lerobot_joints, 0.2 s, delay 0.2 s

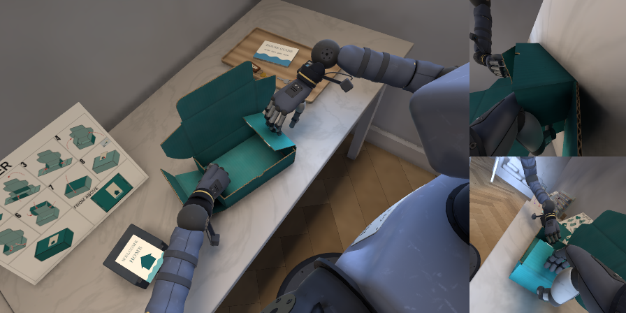R joints 42 42 -45 96 98 -70 -54, 488 -117 108, -2 23 -97, 3 97 23, 38, tips 15 20 125, 21 72 125, 4 73 125, -12 75 122, -28 77 109. L joints 24 48 -52 108 43 -23 -62, 541 132 39, 83 -4 -56, 5 100 0, 0, tips 19 -35 108, 20 -49 107, 6 -46 61, -10 -43 56, -22 -42 51. Torso joints 685. Base. Camera 88 238 811, 50 -22 -84, -58 -81 -13
{"right_j1.pos": 42.4, "right_j2.pos": 42.3, "right_j3.pos": -45.3, "right_j4.pos": 96.2, "right_j5.pos": 98.3, "right_j6.pos": -70.0, "right_j7.pos": -54.5, "right_grip.pos": 40, "right_thumb_x.pos": 14.8, "right_thumb_y.pos": 19.5, "right_thumb_z.pos": 124.5, "right_index_x.pos": 20.7, "right_index_y.pos": 71.7, "right_index_z.pos": 124.8, "right_middle_x.pos": 3.8, "right_middle_y.pos": 73.2, "right_middle_z.pos": 124.7, "right_ring_x.pos": -12.1, "right_ring_y.pos": 75.3, "right_ring_z.pos": 121.8, "right_little_x.pos": -27.5, "right_little_y.pos": 76.9, "right_little_z.pos": 109.2, "left_j1.pos": 23.7, "left_j2.pos": 48.0, "left_j3.pos": -51.6, "left_j4.pos": 108.5, "left_j5.pos": 42.5, "left_j6.pos": -22.6, "left_j7.pos": -62.0, "left_grip.pos": 0, "left_thumb_x.pos": 19.2, "left_thumb_y.pos": -35.3, "left_thumb_z.pos": 107.7, "left_index_x.pos": 19.6, "left_index_y.pos": -49.0, "left_index_z.pos": 106.9, "left_middle_x.pos": 6.4, "left_middle_y.pos": -46.0, "left_middle_z.pos": 61.2, "left_ring_x.pos": -10.2, "left_ring_y.pos": -42.8, "left_ring_z.pos": 55.6, "left_little_x.pos": -21.9, "left_little_y.pos": -41.8, "left_little_z.pos": 51.1, "t1.pos": 684.8, "forward.pos": 0.0, "left.pos": 0.0, "turn_left.pos": 0.0}

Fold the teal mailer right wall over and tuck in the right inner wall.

{"right_j1.pos": 45.2, "right_j2.pos": 32.7, "right_j3.pos": -49.6, "right_j4.pos": 82.4, "right_j5.pos": 101.9, "right_j6.pos": -77.9, "right_j7.pos": -53.7, "right_grip.pos": 43, "right_thumb_x.pos": 15.0, "right_thumb_y.pos": 19.6, "right_thumb_z.pos": 124.7, "right_index_x.pos": 20.8, "right_index_y.pos": 74.2, "right_index_z.pos": 125.2, "right_middle_x.pos": 3.4, "right_middle_y.pos": 75.4, "right_middle_z.pos": 126.0, "right_ring_x.pos": -12.2, "right_ring_y.pos": 75.1, "right_ring_z.pos": 121.8, "right_little_x.pos": -27.6, "right_little_y.pos": 77.2, "right_little_z.pos": 109.2, "left_j1.pos": 22.6, "left_j2.pos": 47.7, "left_j3.pos": -51.8, "left_j4.pos": 107.3, "left_j5.pos": 41.5, "left_j6.pos": -20.0, "left_j7.pos": -63.0, "left_grip.pos": 0, "left_thumb_x.pos": 20.6, "left_thumb_y.pos": -58.9, "left_thumb_z.pos": 90.8, "left_index_x.pos": 23.7, "left_index_y.pos": -32.9, "left_index_z.pos": 93.3, "left_middle_x.pos": 6.4, "left_middle_y.pos": -45.5, "left_middle_z.pos": 62.6, "left_ring_x.pos": -10.4, "left_ring_y.pos": -43.1, "left_ring_z.pos": 55.2, "left_little_x.pos": -21.4, "left_little_y.pos": -41.4, "left_little_z.pos": 51.6, "t1.pos": 684.2, "forward.pos": -0.1, "left.pos": 0.0, "turn_left.pos": 0.0}
